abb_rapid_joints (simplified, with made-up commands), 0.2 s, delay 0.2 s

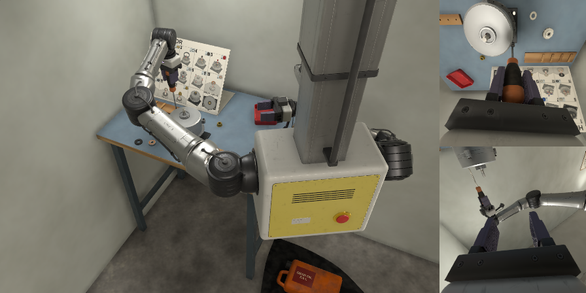R joints 47 27 -56 111 110 -33 -48, 452 63 1008, -3 100 0, -100 -3 0, 56. L joints 99 46 -86 65 91 -102 -23, 629 405 1072, 0 0 -100, 68 73 0, 29. Torso joints 272. Base. Camera -668 272 1922, 72 -3 -69, -8 -100 -4
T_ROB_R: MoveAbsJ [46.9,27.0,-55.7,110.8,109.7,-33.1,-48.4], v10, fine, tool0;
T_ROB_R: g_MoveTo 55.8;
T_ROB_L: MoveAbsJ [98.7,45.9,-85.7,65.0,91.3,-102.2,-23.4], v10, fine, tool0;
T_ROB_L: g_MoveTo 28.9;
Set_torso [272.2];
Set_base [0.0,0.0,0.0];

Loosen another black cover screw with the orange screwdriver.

T_ROB_R: MoveAbsJ [47.0,27.0,-55.7,110.7,109.7,-33.1,-48.3], v10, fine, tool0;
T_ROB_L: MoveAbsJ [99.0,45.4,-86.0,63.9,91.2,-102.1,-80.6], v30, fine, tool0;
T_ROB_L: g_MoveTo 23.0;
Set_base [-0.1,0.0,0.0];
